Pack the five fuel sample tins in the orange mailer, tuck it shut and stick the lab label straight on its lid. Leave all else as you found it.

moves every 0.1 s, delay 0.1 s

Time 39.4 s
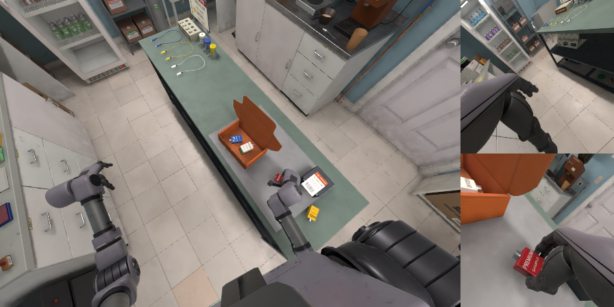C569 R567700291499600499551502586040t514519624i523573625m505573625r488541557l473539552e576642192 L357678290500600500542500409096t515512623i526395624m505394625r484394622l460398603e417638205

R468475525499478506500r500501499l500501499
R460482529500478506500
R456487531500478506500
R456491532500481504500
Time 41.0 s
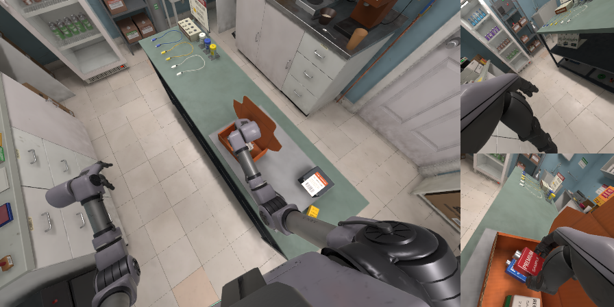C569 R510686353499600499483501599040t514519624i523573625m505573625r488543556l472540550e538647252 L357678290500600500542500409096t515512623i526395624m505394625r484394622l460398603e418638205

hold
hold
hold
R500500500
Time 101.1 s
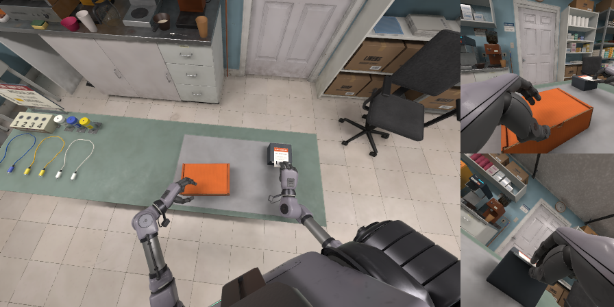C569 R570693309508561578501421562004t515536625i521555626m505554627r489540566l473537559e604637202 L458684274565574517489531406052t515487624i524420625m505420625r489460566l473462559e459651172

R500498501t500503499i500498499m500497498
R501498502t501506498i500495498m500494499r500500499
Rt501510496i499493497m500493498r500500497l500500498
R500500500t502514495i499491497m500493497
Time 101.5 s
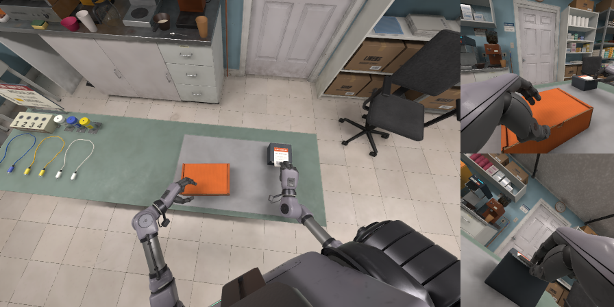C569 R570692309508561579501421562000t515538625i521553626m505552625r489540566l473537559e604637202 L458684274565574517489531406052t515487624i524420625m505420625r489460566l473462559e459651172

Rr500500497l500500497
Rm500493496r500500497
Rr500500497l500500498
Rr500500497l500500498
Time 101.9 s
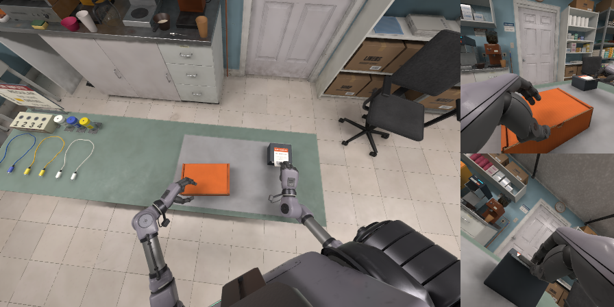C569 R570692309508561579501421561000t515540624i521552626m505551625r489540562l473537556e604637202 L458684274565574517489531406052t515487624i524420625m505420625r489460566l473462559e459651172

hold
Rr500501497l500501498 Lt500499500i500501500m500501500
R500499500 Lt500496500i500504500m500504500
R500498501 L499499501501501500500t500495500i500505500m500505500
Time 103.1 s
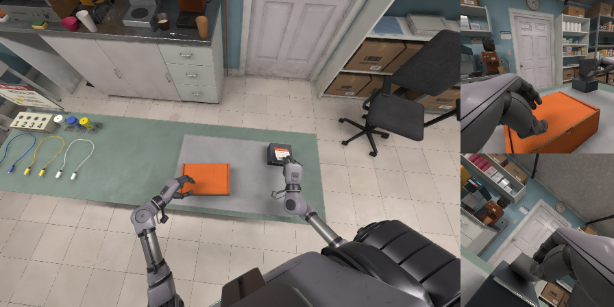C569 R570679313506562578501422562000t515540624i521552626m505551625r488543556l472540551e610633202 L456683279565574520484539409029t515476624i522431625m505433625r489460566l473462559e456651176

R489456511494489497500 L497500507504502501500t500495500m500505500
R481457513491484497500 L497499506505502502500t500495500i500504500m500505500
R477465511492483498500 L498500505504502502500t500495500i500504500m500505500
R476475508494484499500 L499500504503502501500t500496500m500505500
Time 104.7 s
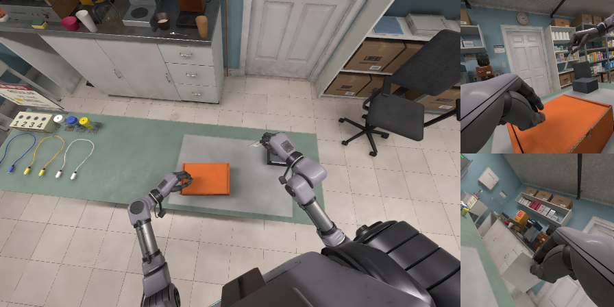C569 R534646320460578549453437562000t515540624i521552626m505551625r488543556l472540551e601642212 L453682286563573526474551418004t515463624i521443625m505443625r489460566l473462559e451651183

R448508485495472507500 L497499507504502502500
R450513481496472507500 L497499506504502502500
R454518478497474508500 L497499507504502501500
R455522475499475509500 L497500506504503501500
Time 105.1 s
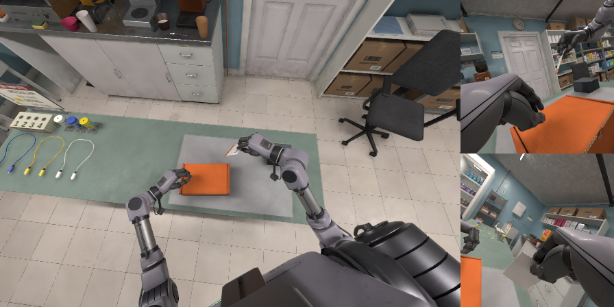C569 R511649313438575523437435542000t515540624i521552626m505551625r488543556l472540551e592648223 L452682289561573529470555422004t515463624i521444625m505443625r489460566l473462559e449651187

R458526474502478510500 L497500505504503502500
R459531473504480511500 L497501505504502502500
R461532474507483512500 L498503504504502502500
R462531477510486513500 L499504503504502501500
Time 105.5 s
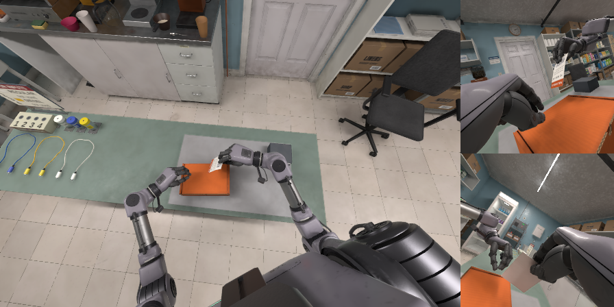C569 R491659301424565502437425519000t515540624i521552626m505551625r488543556l472540551e578651225 L451682292561573531466559427004t515463624i521444625m505443625r489460566l473462559e447650190

R468527482511489511500 L499503502503502501500
R476520488509493508500 L499503500502501501500
R487512493505496504500 L500502500501501501500
R495507497
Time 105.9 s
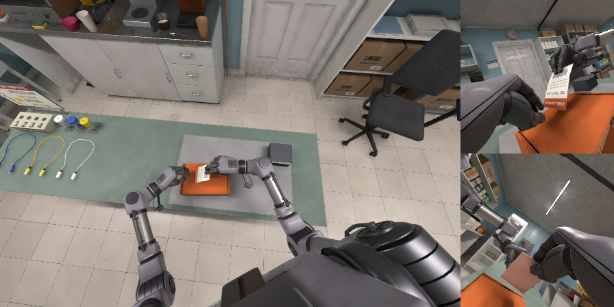C569 R477669293414551498449414497000t515540624i521552626m505551625r488543556l472540551e566652227 L450683293560573533463562431004t515463624i521444625m505443625r489460566l473462559e447650192

R499503499500499500500
hold
R501501500500500500500
hold
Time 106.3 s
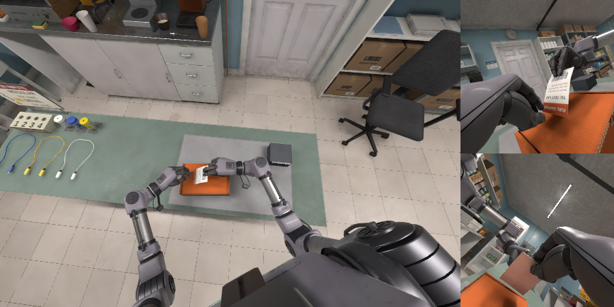C569 R475670292413550497450413494000t515540624i521552626m505551625r488543556l472540551e565652227 L450683293560573533462562431004t515463624i521444625m505443625r489460566l473462559e446650192

hold
R499501500
R499503500
R498506501
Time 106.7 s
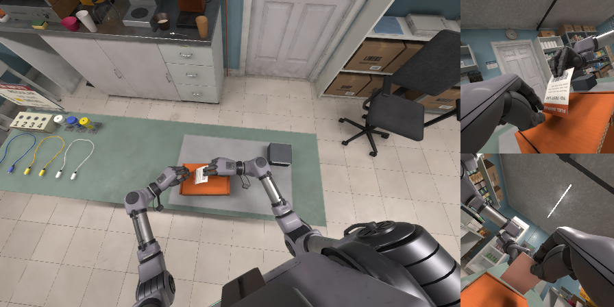C569 R475671292413550498450413494000t515540624i521552626m505551625r488543556l472540551e565652228 L450683293560573533462562431004t515463624i521444625m505443625r489460566l473462559e446650192

R498509501500499500500
R500513501 L502501500
R503516501 L504501500
R506517500 L508502500
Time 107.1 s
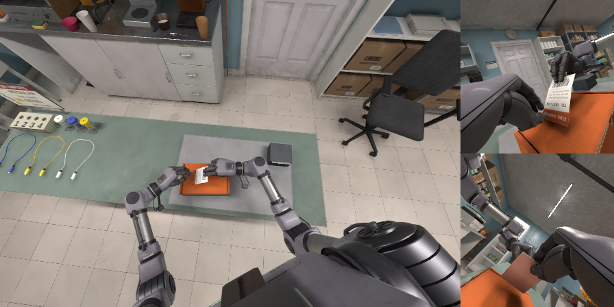C569 R475675292413550497451413494000t515540624i521552626m505551625r488543556l472540551e564652229 L451684293560573533462562431004t515463624i521444625m505443625r489460566l473462559e447650192

R507516500 L511504500
R509517501 L513505500501500500500
R509517501 L514505501
R508517500 L514505501
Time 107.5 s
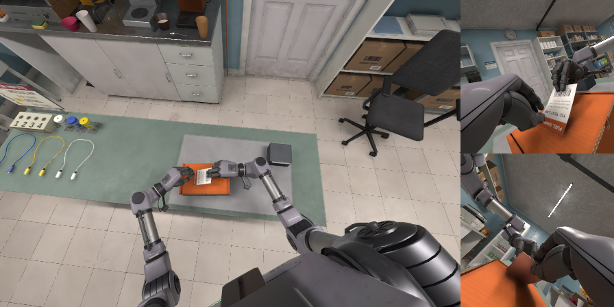C569 R478683293413550497451413494000t515540624i521552626m505551625r488543556l472540551e567652232 L455685293560573533462562432004t515463624i521444625m505443625r489460566l473462559e450651192

R506516500 L512507500500499500500
R504513499 L508508500
R502509499 L505510500
R501505500 L502509500
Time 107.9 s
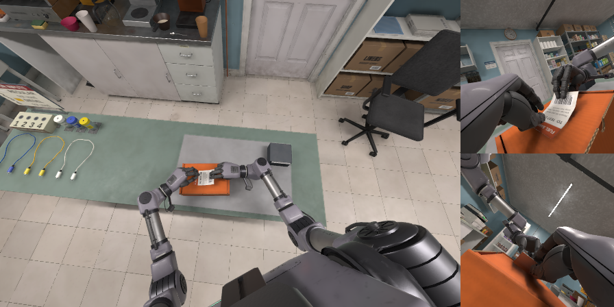C569 R481689292413550497451413494000t515540624i521552626m505551625r488543556l472540551e568652235 L460689293560573534463562431004t515463624i521444625m505443625r489460566l473462559e455651192

R500502501 L501507500
L500505500
hold
Lt498505501
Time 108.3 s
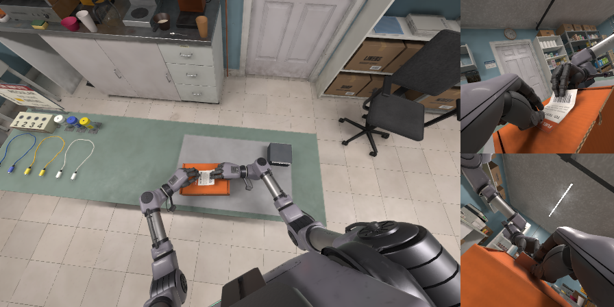C569 R481690292413550497450413494000t515540624i521551626m505551625r488543556l472540551e569652235 L460691293560573534463563431000t516459623i521444625m505443625r489460566l473462559e456651193

L501502500t498506502
Rt501510497 Lt498507502
R500499500t500505498i500496498m500497498
Rt500500499i500501500m500501500 Lt497508502
R500498500t500499500 Lt497509503
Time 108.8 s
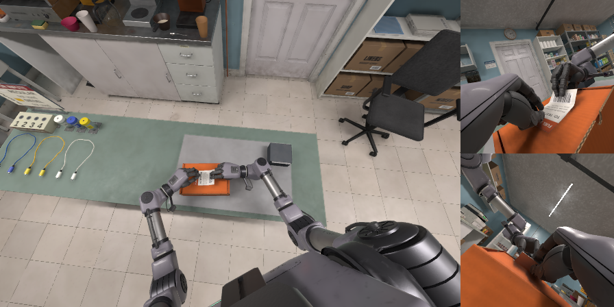C569 R481690292413550497450413494000t515540624i521552625m505551625r488543556l472540551e568652235 L460691293560573534463563431000t516459623i521444625m505443625r489460566l473462559e456651193

R500496500i500501500m500501500 Lt497510503
R500496500t500499500i500501500m500501500 Lt497511503
R500496500t500499500i500502500m500502500
R500496500t500496499i501506500m500506500r500500501l500500501 Lt496512502
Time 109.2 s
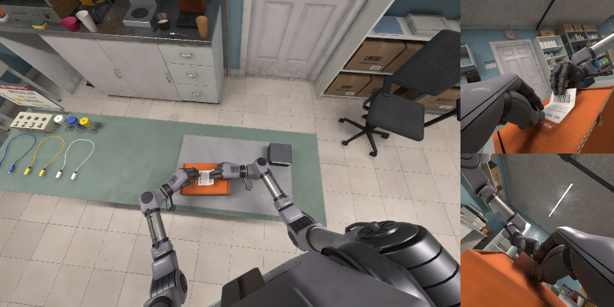C569 R480688292413550497450413494001t515537624i521553625m505552625r488543556l472540551e568652235 L460691293560573534463563431001t516459624i521444625m505443625r489460566l473462559e456651193

R500496500t500492499i501511500m500510500r500499505l500499504 Lt496513502
R501496500t501488499i501512500m500512500r500497506l501497505 Lt496513503
R501501500t500488499i501510500m500510500r500498507l501498506 L500500500t496514503
Rt500491499r500499505
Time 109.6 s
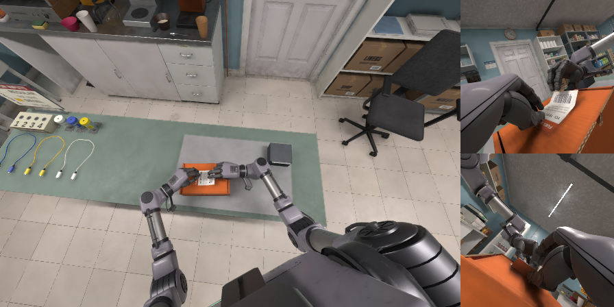C569 R480687292413550497451413494025t515524624i522565625m505564625r489540561l473538555e568652234 L460690293560572534463563432002t516460624i521444625m505443625r489460566l473462559e456651193

Rm500503501r500500504l500500503 Lt496513502
Lt496513502
Rt499493501l500500501
hold
Lt495512502
R503501499500500499500t498494502
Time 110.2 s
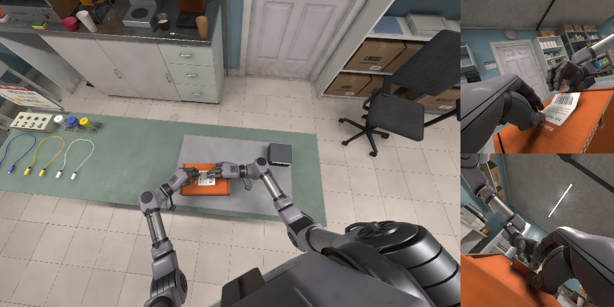C569 R480687293413550497451413494030t516523623i522568625m505568626r489540566l473537559e568652234 L460690294560572534463563432004t515463624i521444625m505443625r489460566l473462559e456651193

R503500499
R504498499t498494502
R505498500
R506499500 Lt496513502
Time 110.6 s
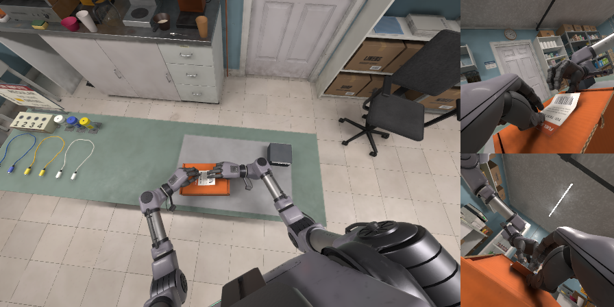C569 R480686292413550497450413494033t515520625i522568625m505568626r489540566l473537559e569652233 L460690294560572534463563432004t515462624i521444625m505443625r489460566l473462559e456651193

R507499500t499498500
R508499499
R509500499t499500499
R508500499t500502499
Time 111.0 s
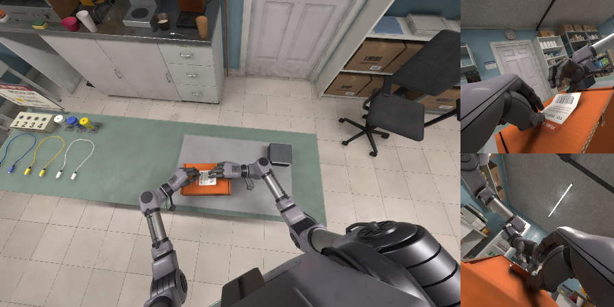C569 R482686292413550497450413494035t514519625i522568625m505568626r489540566l473537559e570652233 L460690294560572534463563432004t515463624i521444625m505443625r489460566l473462559e456651193

R506500499t501505499
R505499499t501505500
R505499499t501504500 Lt497512502
R504500499
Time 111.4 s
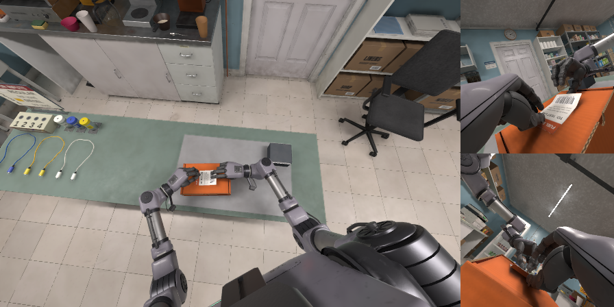C569 R485686292414550497450414494031t515523624i522568625m505568626r489540566l473537559e573652233 L460690294560572534463563432005t515463624i521444625m505443625r489460566l473462559e456651193

R503500499
Rt500501500
R500500500
hold
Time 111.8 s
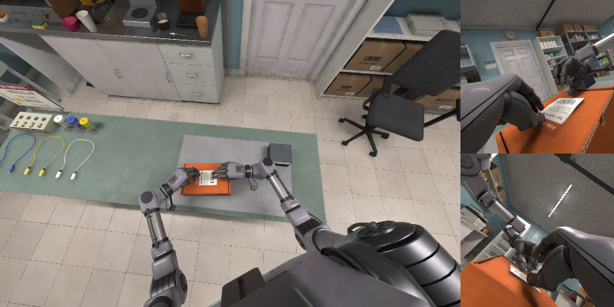C569 R486686292414550497450414494029t515525624i522568625m505568626r489540566l473537559e574652233 L460690294560572534463563432005t515463624i521444625m505443625r489460566l473462559e456651193

hold
R504497500 Lt497511502
R509493500 L500504498
R517488500 L500505498
R522483500 L500506498
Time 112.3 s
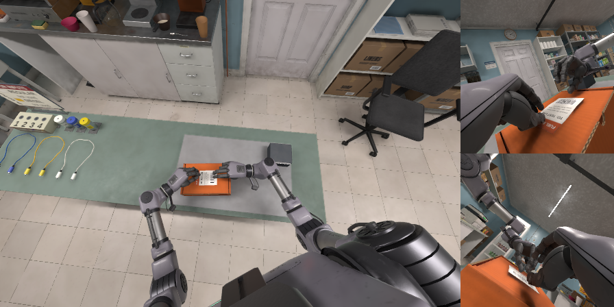C569 R488684292414550497450414494028t515525624i522568625m505568626r489540566l473537559e576652232 L460690294560572534463563432004t515463624i521444625m505443625r489460566l473462559e456651193

R526481500500501500500 Lt497512502
R526481500
R520485500 L501503499
R514489500 L501501500
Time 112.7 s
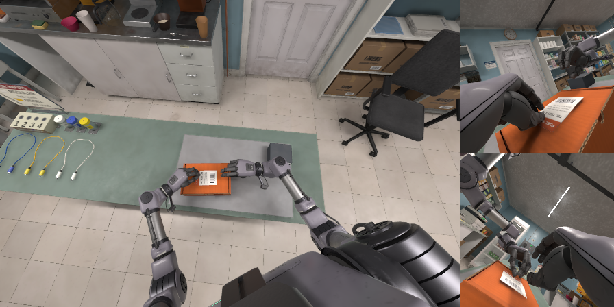C569 R499677293414551498449414494028t515525624i522569625m505568626r489540566l473537559e589649232 L460690293560572534463563432002t515461624i521444625m505443625r489460566l473462559e455651193

R507495500 L501497499
L503492499
L510490499
L518491500t500504501
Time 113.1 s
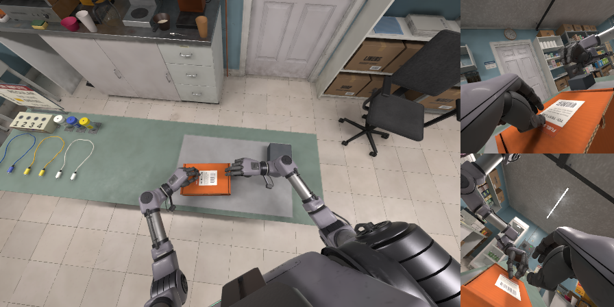C569 R502673293414551498450414494028t515525624i522569625m505568626r489540566l473537559e595647232 L461688293560573534463563431011t513469625i521444625m505443625r489460566l473462559e456652192

L524497501t502493499
L524503501t503490498
L516508500
L508512500t501496499
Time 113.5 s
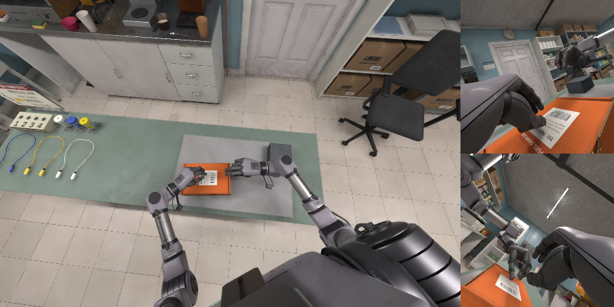C569 R502674293414550498450414494028t515525624i522569625m505568626r489540566l473537559e595647232 L470687294560573534463562431009t514467625i521444625m505443625r489460566l473462559e465652192

L502511500t500498500
L500507500
hold
L500501500t499504501
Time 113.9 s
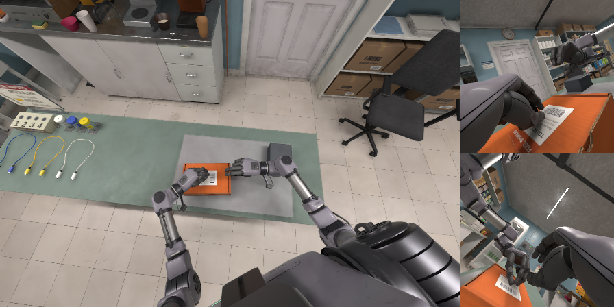C569 R502674293414550498450414494028t515525624i522569625m505568626r489540566l473537559e595647232 L472691294560573534463563431001t516459623i521444625m505443625r489460566l473462559e466652193

L500496501t499506501
L501491500
L507489500t499504501
L513490500t500500501
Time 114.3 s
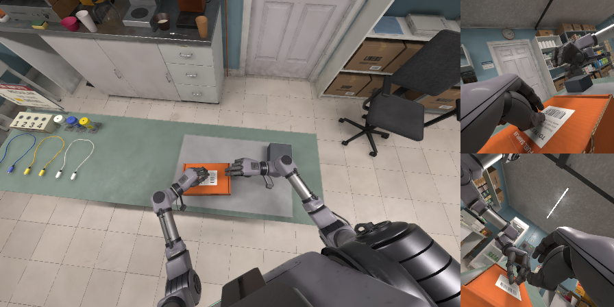C569 R502674293414550498450414494028t515525624i522569625m505568626r489540566l473537559e595647232 L472689294560573534463562431005t515463624i521444625m505443625r489460566l473462559e467652192

L520494501t500499500
L523500501
L517507500
L509511499
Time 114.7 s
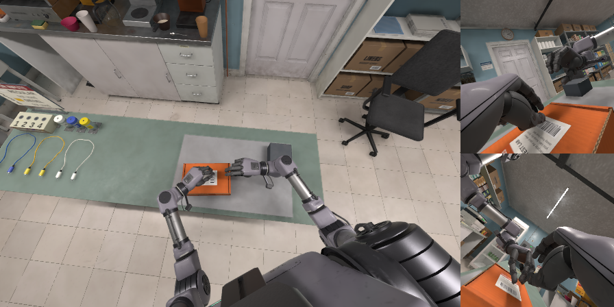C569 R502674293414550498450414494028t515525624i522569625m505568626r489540566l473537559e595647232 L480687294560573534463562431005t515463625i521444625m505443625r489460566l473462559e475651193

L503511500
L501509500
hold
R500500500 L500503500
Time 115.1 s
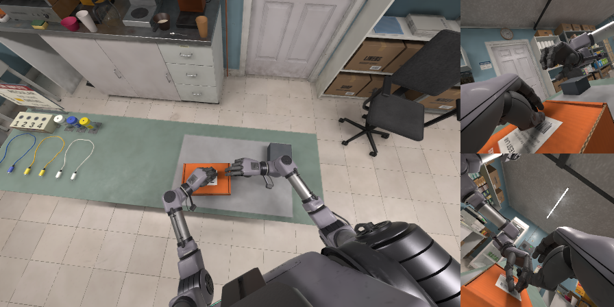C569 R502674293414550498450414494028t515525624i522569625m505568626r489540566l473537559e595647232 L482691294560573534463563431002t516460623i521444625m505443625r489460566l473462559e476651193

Lt498505501
Lt498506502
Lt498507502
Lt497508502
Lt497508502
Lt497509502
R501499500 Lt497510502
R504497500 L500499500t496510503
R508493499 L500495500t496513503i500497500m500498500
